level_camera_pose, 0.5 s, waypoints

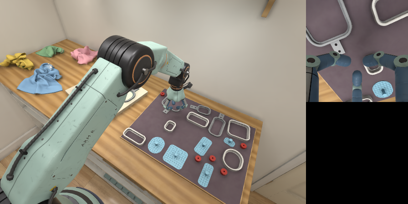R 140 634 570, 6 100 4, 5 4 -100, 24, tips 0 -20 133, 17 10 133, -18 10 133. Base. Camera 1551, 3 72 69, 100 -4 0
R535658393506600504505504400024t500500500i500500500m500500500 B500500500

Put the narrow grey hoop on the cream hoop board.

R580661368506599509455511412024
